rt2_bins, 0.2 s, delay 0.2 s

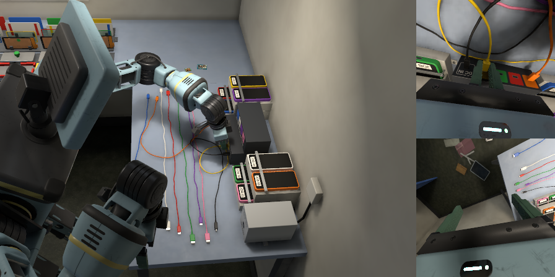R 417 -249 383, 1 0 -100, 0 100 0, 110. L 593 341 50, 26 5 -97, -19 98 0, 15. Base. Camera 523 -656 1184, 1 67 -74, 100 7 7

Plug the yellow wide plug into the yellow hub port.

0 128 128 128 128 128 128 0 123 127 128 127 131 129 255 128 128 128
